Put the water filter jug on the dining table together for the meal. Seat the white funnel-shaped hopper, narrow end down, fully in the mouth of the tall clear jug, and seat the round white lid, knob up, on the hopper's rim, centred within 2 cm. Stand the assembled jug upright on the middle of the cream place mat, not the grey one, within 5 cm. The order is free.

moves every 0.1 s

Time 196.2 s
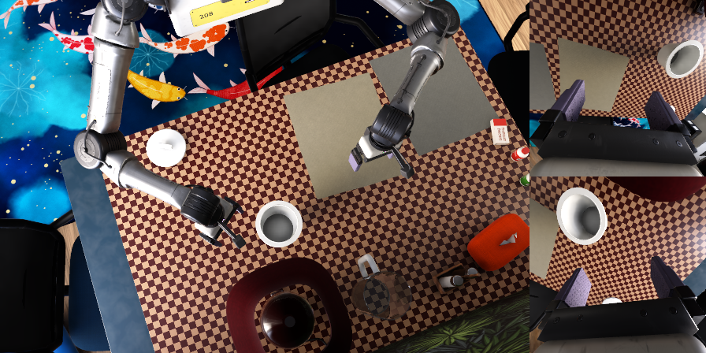C574 R472808303526596491446507416094e392781349 L568795346495599486408490462094e606761426

L500500500500500500461
L504501500499500500500
L510504501498500500500
L521507503496500500500
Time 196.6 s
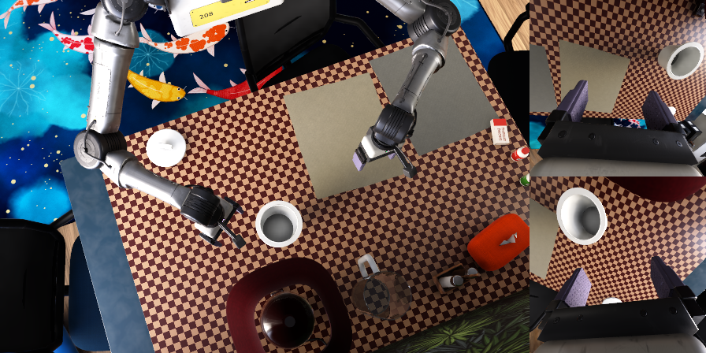C574 R472808303526596491446507416094e392781349 L571796346495599484408489462081e606761427

L531511504494500499500
L540514505492499498500
L546516505491499497500
L550518506491499496500
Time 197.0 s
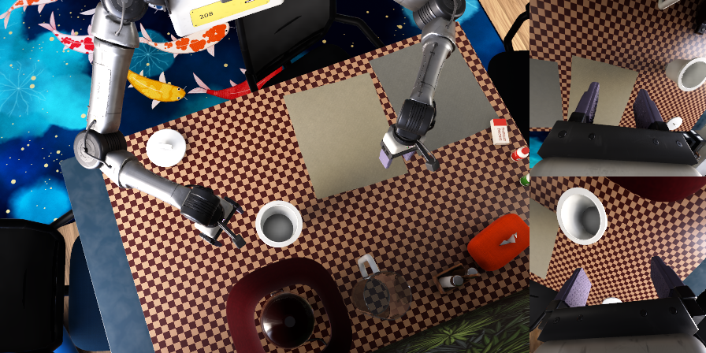C574 R472808303526596491446507416094e392781349 L588802348498596473408487463055e611761438

L551518506491499495500
L548516506491499494500
L543514505492499493500
L534511504494499494500
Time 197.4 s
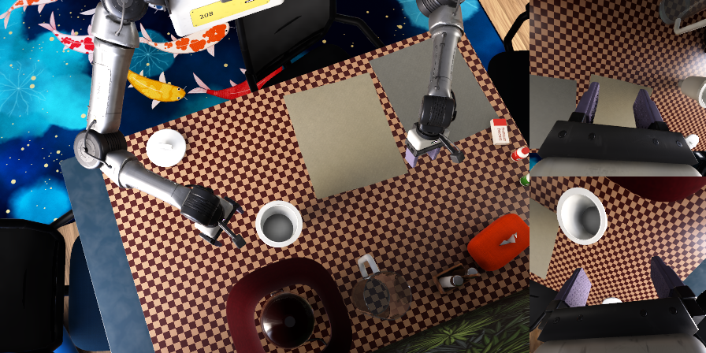C574 R472808303526596491446507416094e392781349 L608809351507592462408491463055e613760449

L524508502496499495500
L513505502498499497500
L505502501
hold
